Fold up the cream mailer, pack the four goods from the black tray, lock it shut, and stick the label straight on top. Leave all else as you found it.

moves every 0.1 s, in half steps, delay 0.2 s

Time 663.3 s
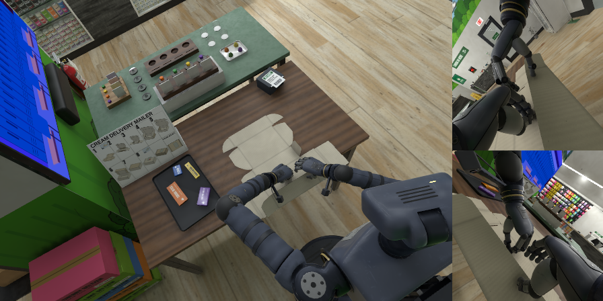C560 R528813381473595518422468553044t514518623i521576625m504576625r488577622l472579610e635790338 L509823380510597520417519447000t514455621i521447624m504446624r488444622l472441609e455722317

Rt498509501 Lt502499500
Lt502500501i500501500m501500500
Rt499509501 Lt502502501i500499500m500499500
Lt501504501
Rt499508500 Lt502505502i500498501m500499500
Li500499501
Lt502500501i500501500m500501500
hold
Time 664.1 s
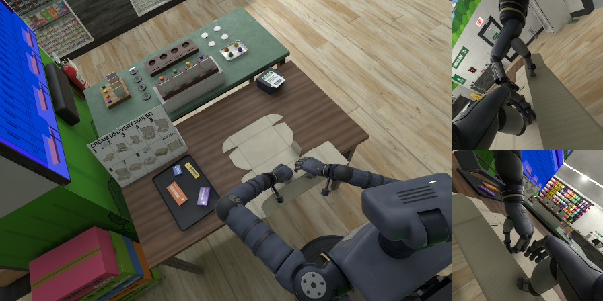C560 R528813381474595518422468553044t514518625i521576625m504576625r488577622l472579610e635790339 L509823380510597520417519448000t513455622i520447624m504445625r488444622l472441609e455722317

Rt500508500
Lt502502501i501500500
Lt502504502
Li500499501m501500500
Lt502505502
hold
Lt502506502
Li501498501m499499500
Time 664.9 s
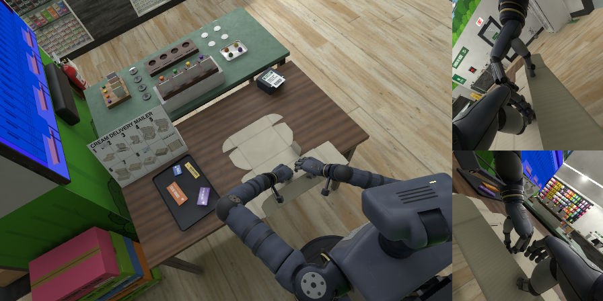C560 R528813381474595518422468553044t515518625i521576625m504576625r488577622l472579610e635790339 L509823380510597520417519448000t513455622i520447624m505445625r488444622l472441609e455722317

Rt500508499 Lt502506502
hold
Lt502504502m500501500
Lt502503501i500499500
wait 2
Lt502502501
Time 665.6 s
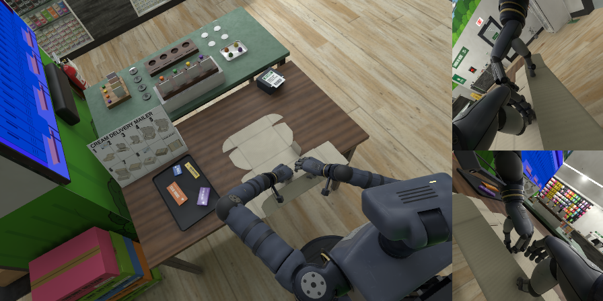C560 R528813381474595518422468553044t515518624i521576625m504576625r488577622l472579610e635790339 L509823380510597520417519448000t513455621i521447624m504445625r488444622l472441609e455722317

R495534516 Lt503499500i500502500m500501499
R498518513502498504500 Lt503498500m500502499
R503500501504494507500t500507500e525492500
R513482482508488511500
R522474464508484516500
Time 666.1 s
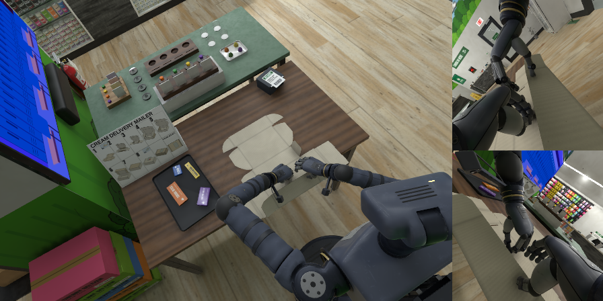C560 R528812380473594518421467552043t515519624i521576625m504576625r488577622l472579610e637789339 L509823380511597520417520448000t513455621i521448624m504446624r488444622l472441609e455722317

R528480451508484516500 Lt502499501i500501500
R531490447507486514500t500501500 Lt502500501m501500500
R529500448507486512500t500499500 Lt502501501
R528498451503486510500t500500501r500496500l500495500 Lt502503501i500499500
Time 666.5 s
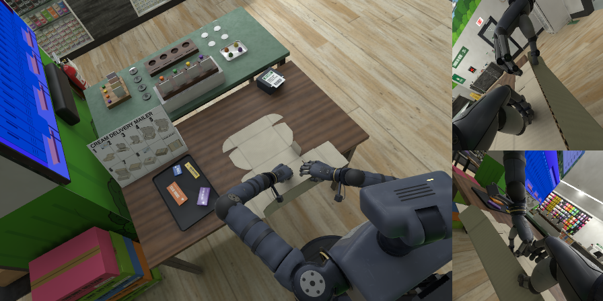C560 R533806372462590521420457542038t515524624i521576625m504576625r488577622l472579610e647786336 L509823380510598519417519447000t514455622i521447624m504446625r488444622l472441609e455721317

R524484456497482499500t500504500i500497500m500498500 Lt502504502m499500500
R528480458495486491500t500498500m500497500r500498500l500498500 Lt502505502
R546502462496510493500m500497500 Lt502503502i500500501
R562528467499534498500t500492500i500502500m500502500r500503500l500504500 Lt502503501
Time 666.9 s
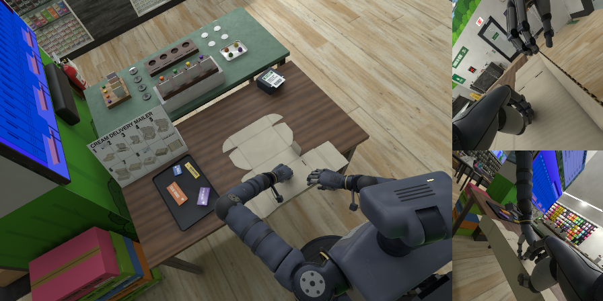C560 R539803360457588517417453532035t515525625i521574625m504575625r488573622l472575610e658780333 L509823380510598519417519448000t514454621i521447624m504445625r488444622l472441609e455721317

R570544479501550502500i500503500
R576550503497552499500t500494500i500505500m500505500r500505500l500505500 Lt502504501
R583550533490544489500
R581544555487534484500t500496500i500504500m500503500r500504500l500503500e509484475
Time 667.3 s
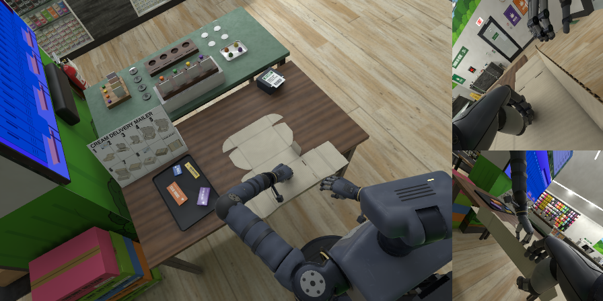C560 R554809354463589526428455553043t515518624i521576625m504576625r488576622l472579610e664777306 L509823380510598519417519448000t514456621i521448624m503445625r488444622l472441609e455721317

R565534554487526484500m500502500e513492511 Lt502501501i500499500
R544522540489516488500e508498516 Lt502500501
R520512521495508494500e504500507 Lt502499501i499500500
R505506509e500502500 Lt502499500i500501500m501501499
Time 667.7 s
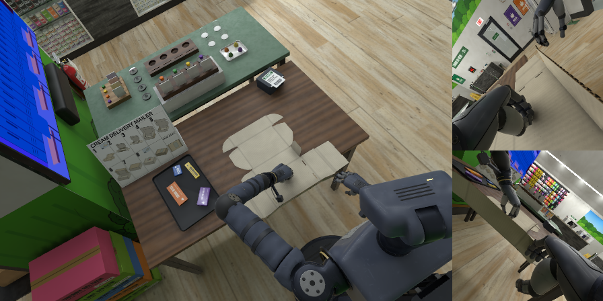C560 R570817363478594526439466572052t515514624i521580625m504580625r488580622l472582610e666773295 L509823380510598519417519448000t514456621i521448624m504445625r488444622l472441609e455721317

hold
Lt502501501i500501500
Lt502500501
Lt502499500i500501500
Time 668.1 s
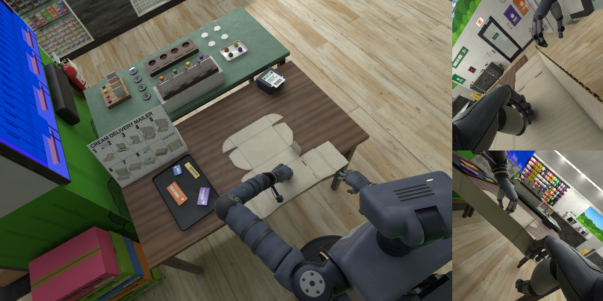C560 R572817364480595525440468573052t515513624i521580625m504580625r488581622l472582610e666773296 L509823380511598519417519448000t514455621i521447624m504446624r488444622l472441609e455722317

R497504506
R496506509 Lt502500501
R497504506 Lt502500501
hold
Lt502501501
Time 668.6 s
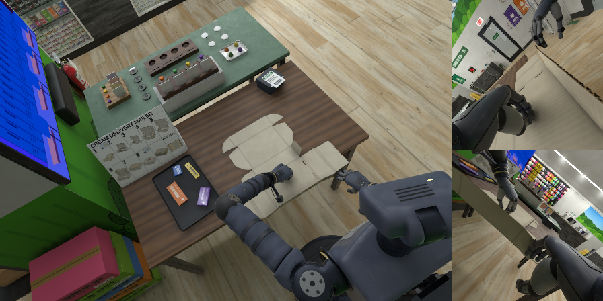C560 R571818365480595525440468573052t515513624i521580625m504580625r488581622l472582610e666774296 L509823380511598519417519448000t514455621i521447624m504446624r488444622l472441609e455721317

Lt502502501i500501500
R489498497501496502500t500501500i500498500m500499500r500499500l500499500 Lt502503501i499500500m500500501
R468490483505490506500 Lt502504501
R446482465510482511500t500504500i500499500r500496500l500497500 Li500499500
R426474453515474515500t501513498i500495499m500497499 Lt502503502i500499501
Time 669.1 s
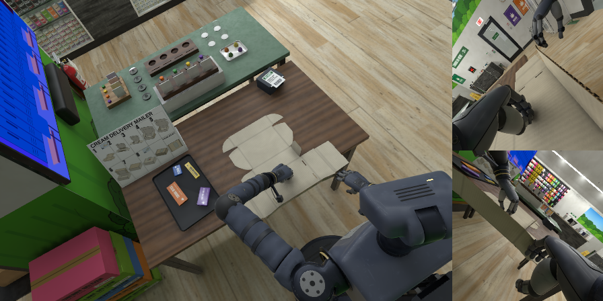C560 R568816362477594526438465570050t515514624i521579625m504580625r488580622l472581610e665774295 L509823380510598519417519448000t513455621i521447624m504445625r488444622l472441609e455721317

R417462462512464514500t500505500i500495500m500495500r500494500l500497500 Lt502500501i500501500m500501499
R417454489505452504500t500502500i500495500m500495500l500497500 Lt502498500i500502500
R424456515499448498500t499499501m500496501l500497500 Lt502500500
R428466536496452497500t500504500m500499500l500497500 Lt502501501i500501500
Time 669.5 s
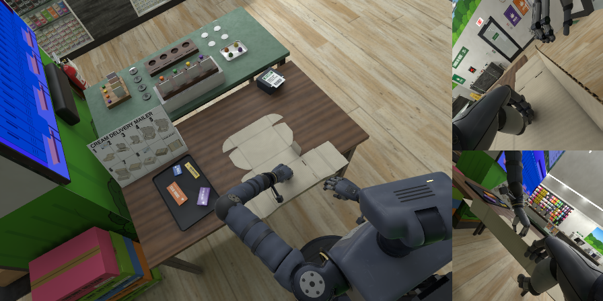C560 R553809354464589527428455553039t515522624i521575625m504576625r488575622l472578610e663776297 L509823380511597520417519448000t513455621i521447624m504445625r488444622l472441609e455722317

R440488545498472501500t500503500m500501500 Lt502501501
R461514550501500506500t500499500i500501500r500501500l500501500 Lt502501501
R471526556501516506500t500495500i500503500m500502500r500503500l500503500
R465520571495518496500t500494500 Lt502502501
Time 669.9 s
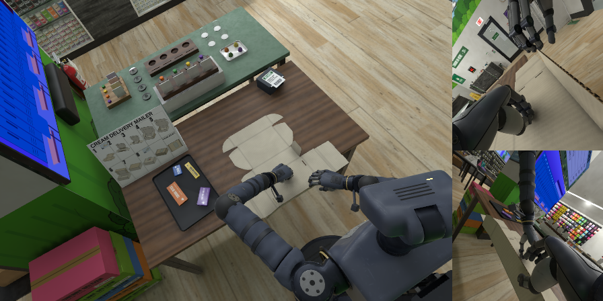C560 R539804361458589517417455532035t515524624i521573625m504574625r488573622l472575610e659779334 L509823380511598519417519448000t514455621i521447624m504446625r488444622l472441609e455721317

R460514578493516488500 Li500500501
R463516567493514488500
R471524552494514489500 Lt502502501i500499500
R479528542495512491500t498501500 Lt502502501
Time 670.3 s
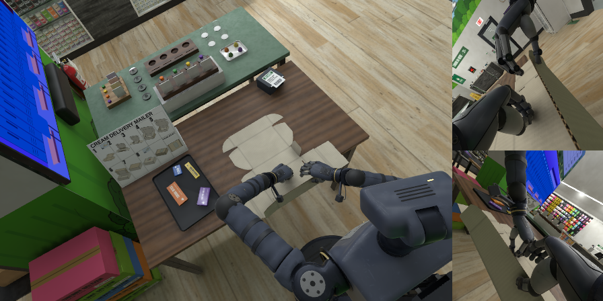C560 R531808376465592520420460545045t516516624i521576625m504576625r488576622l472578610e644786338 L509823380511598519417520448000t514456622i521448624m504446625r488444622l472441609e455721317

R485530535496510493500 Lt502503501m500499500
R485534528497508495500t497503500 Lt502502501m499500500
R491536521498504496500t496504500 Lt502499501i500502500m500501500
R495540516499502498500t496507500 Lt503496499i500503499m500502499
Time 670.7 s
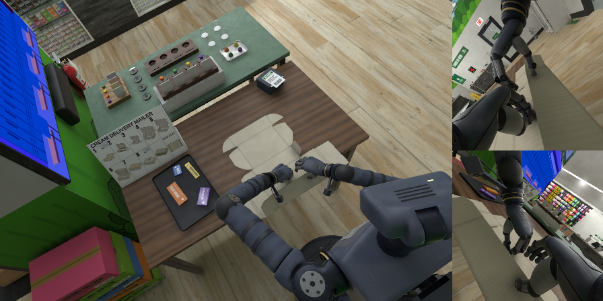C560 R528812381471594519422465552048t517513625i521576625m504576625r488576622l472578610e638789340 L509823380510598520417519448000t513455621i521447624m504445625r488444622l472441609e455722317

R497544515t495509500
Rt496510500 Lt503499500i500502500
Rt496510500 Lt502500501
Rt496511500
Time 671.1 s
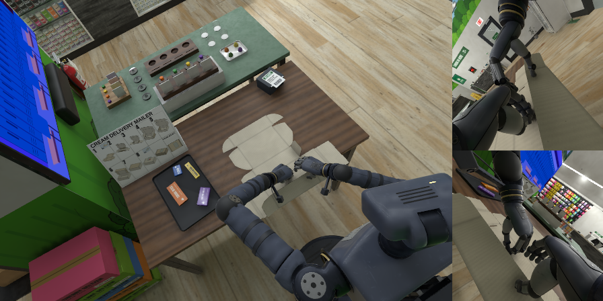C560 R527813382473595518422468554048t516513624i521576625m504576625r488576622l472578610e635789340 L509823380510597520417519448000t513454621i521447624m504446624r488444622l472441609e455722317

Lt502501501i500501500
Rt495512499 Lt502503501i501500500m500500501
Lt502504501i500499500
Rt496513499 Lt502505502m500499500
Lt502506502i500498501
Rt496513499 Lt502505502i500499501
Rt495514499 Lt503502501i500500501m500501499
Lt503501501i500501500
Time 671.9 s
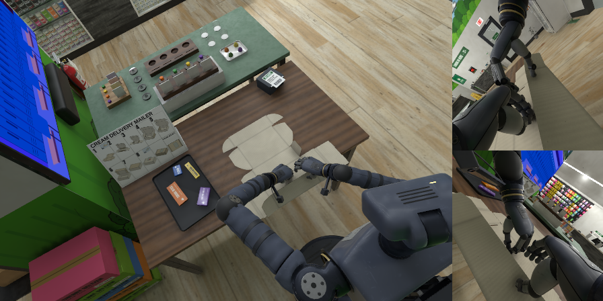C560 R528813381474595518422469554046t515515624i521576625m504576625r488576622l472578610e635790340 L509823380510597520417519448000t513455622i520447624m504445624r488444622l472441609e455722317

Rt495515499 Lt503500501
Lm500501500
Rt496516499 Lt503501501
Lt503502501
Rt496517499 Lt503503501i501500500
Lt503504501
Rt496517498 Lt502505502i500499501
Rt496518498 Lt502503502
Lt502501501i500501500
hold
Rt496518497 Lt503503501i500499500
Lt502504501
Rt496519497 Lt502504502
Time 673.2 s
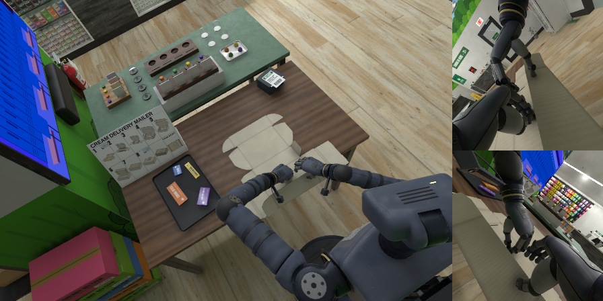C560 R528813381474595518422469554045t515516625i521576625m504576625r488576622l472578610e635790340 L509823380510597520417519448000t513455621i520447624m504445625r488444622l472441609e455722317

Lt503502502i501500501
Lt503499501i501501500
Rt497517497
Lt503502501i500501500
Rt498517497 Lt503504501i500500501
Lt503505501m501500500
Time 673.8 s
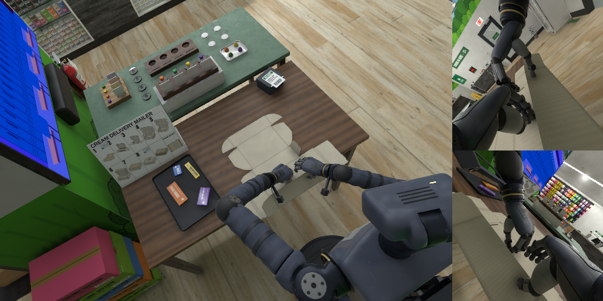C560 R528813381474595518422469554043t514518624i521576625m504576625r488576622l472578610e635790340 L509823380510597520417519447000t512454622i521447624m504445625r488444622l472441609e455722317

Lt503505502i500498501
Rt498515498 Lt503505502
Rt499515498 Lm499500500
Rt499514499
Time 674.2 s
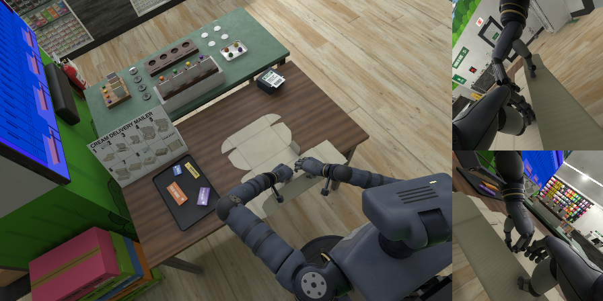C560 R528813381474595518422468554042t514519624i521576625m504576625r488576622l472578610e635790340 L509823380510597520417519448000t512456622i520448624m504445625r488444622l472441609e455722317

hold
hold
Rt499514499
hold
Rt500513499
hold
Li501497501
Rt500513498
hold
hold
Lt503504502i500498501
Rt500512499
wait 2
Lt503505502
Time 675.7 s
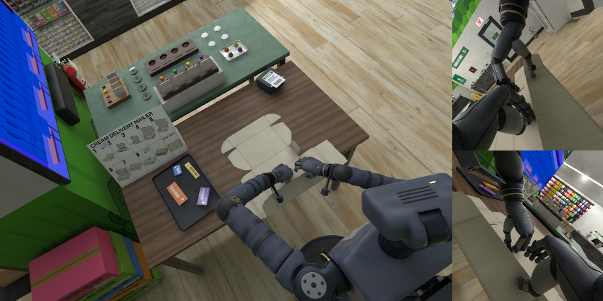C560 R528813382474595518422468554043t515518624i521576625m504576625r488576622l472578610e635790340 L509823380510597520417519448000t512456622i520447624m504445625r488444622l472441609e455722317

Lt503506502
hold
Li501497501
Rt500511499
Lt503504502i501498501
Lt503503502
Rt500511500 Li500499501
R495528516502498504500 Li500499500
R497512511503496505500 Lt503504501
R504496498505492509500 Lt503505502i501498501
R513478477507488514500 Lt503506502
R523472458508484516500t499507499e562476485 Lt503503502i500500501
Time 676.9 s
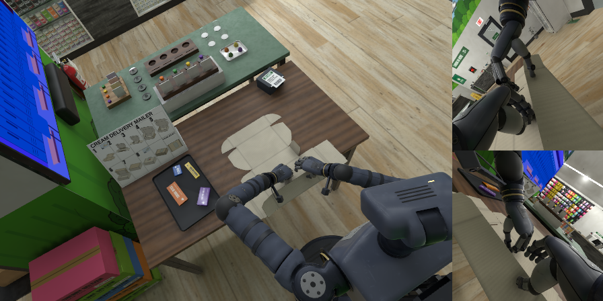C560 R528813381473595518421468552042t516519625i521576625m504576625r488576622l472578610e636789340 L508823380510597520417519448000t512455621i521447624m504445625r488444622l472441609e455722317

R531478447508484516500t500502499e568472480 Li500499500
R532490445507484514500t500498499e565474468
R530498446507486514500t500495500e559476458 Lt503504502
R528492449504486507500i500496500m500496500r500497499l501497500e552472482 Lt503505502i500499501
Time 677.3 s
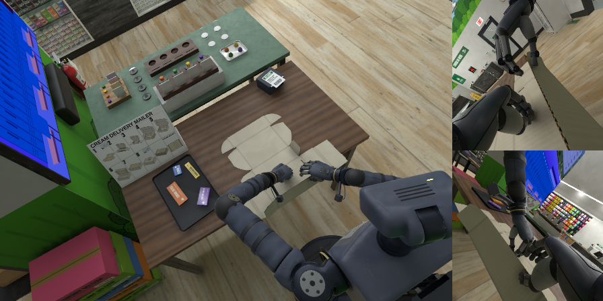C560 R534807370460589520420455540034t515527624i521576625m504576625r488576622l472578610e651784335 L508823380510598520417519447000t513455622i521447624m504445625r488444622l472441609e455721317

R523478454497480495500t500496501e538464530
R531482461495490491500t500497500i500498500m500498500r500498500e534472509
R550506462495516496500t500498500e539488423
R565530468497538499500t500496500i500504500m500504500r500503500l500503500e532498341 Lt503505502
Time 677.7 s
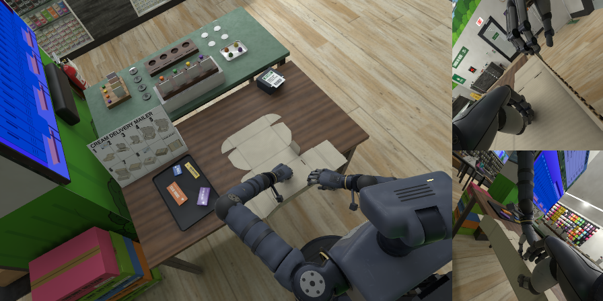C560 R541803359458589517416455531036t515522624i521572625m504572625r488573621l473575610e660778334 L509823381510598520417519448000t513455622i521447624m504445625r488444622l472441609e455721317

R572546482499552503500e508494292
R579552508498552496500t500494500i500505500m500505500r500505500l500506499 Lt502506502i500498501
R584550539491542487500 Li500497501
R577540557485532485500t500496500i500504500m500504500r500504500l500504500
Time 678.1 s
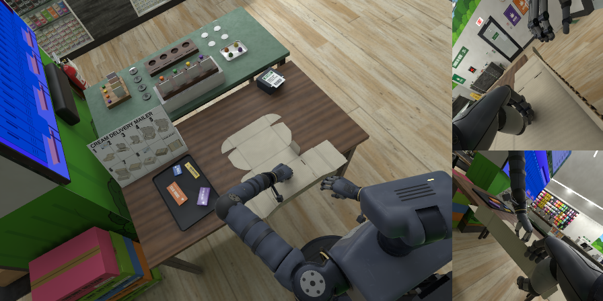C560 R555810354464589527429455555043t515518624i521576625m504576625r488576621l473578610e664777306 L509823380510598520417519448000t512455622i521448624m504445625r488444622l472441609e455721317

R562530553486522487500 Lt503505502i500498501
R539520536492514489500 Lt503503502
R516510517 Lt503502501i500499500
R501504506499502498500
